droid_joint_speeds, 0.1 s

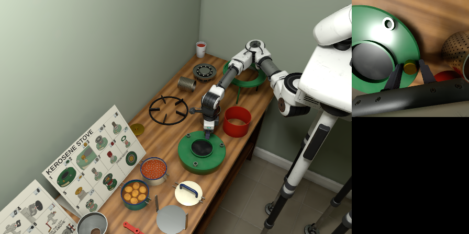R joints 48 92 -102 135 83 -80 61, 558 110 870, 0 0 -100, 44 -90 0, 42. Torso joints 672. Base. Camera 179 1006 2042, 36 -57 -74, -85 -53 -1

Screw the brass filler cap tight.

[-0.01, 0.00, -0.09, 0.00, -0.05, 0.06, -2.05, 0.62, 0.031, 0.000, 0.000, 0.00]
